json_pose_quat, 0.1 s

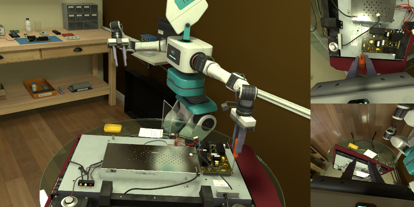R 480 -44 337, 0 58 -81, -100 -1 0, 46. L 181 810 214, -1 1 -100, -14 -99 -1, 23. Base. Camera 923 1664 888, -34 -84 -42, -94 35 6
{"right": {"position": [0.480, -0.044, 0.337], "rotation": [0.215, -0.676, 0.671, 0.215], "gripper": 0.046}, "left": {"position": [0.181, 0.810, 0.214], "rotation": [0.005, -0.997, 0.072, 0.004], "gripper": 0.023}, "base": [0.000, 0.000, 0.000]}

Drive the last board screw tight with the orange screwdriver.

{"right": {"position": [0.480, -0.042, 0.337], "rotation": [0.214, -0.676, 0.672, 0.215]}, "left": {"position": [0.181, 0.811, 0.210], "rotation": [0.001, -0.952, 0.307, 0.003], "gripper": 0.000}}
